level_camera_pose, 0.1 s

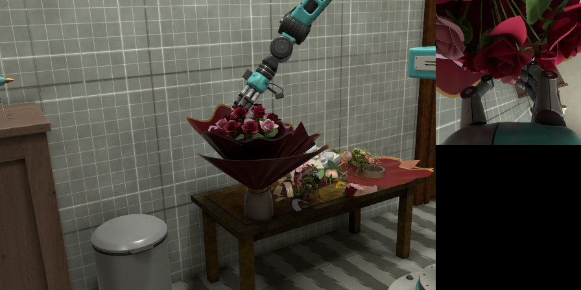R 60 233 1334, -61 78 -14, -6 -22 -97, 33, tips 0 -24 122, 19 19 123, 0 23 124, -19 19 123. Camera 604, -1 25 97, 100 6 0
R515558584439578486494478403033t500500500i500500500m500500500r500500500

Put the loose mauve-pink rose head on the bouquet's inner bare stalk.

R515558584439578486494478403018t500502499m500498500r500498500
